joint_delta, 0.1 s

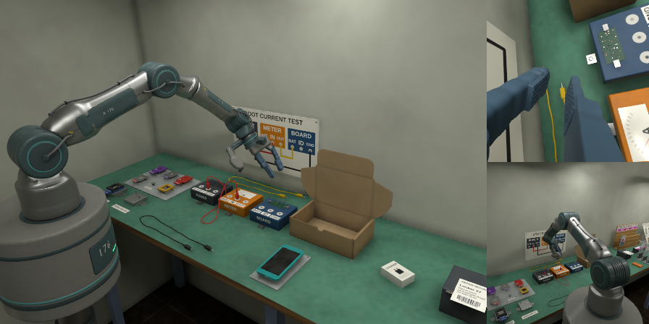R joints -49 67 63 -50 49 -33, 635 470 976, 56 -24 -80, -78 -48 -40, 25. Torso joints 334. Base. Camera 710 -890 1606, -13 91 -39, 99 11 -6

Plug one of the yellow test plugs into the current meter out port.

R494548444462512346500 B500500500
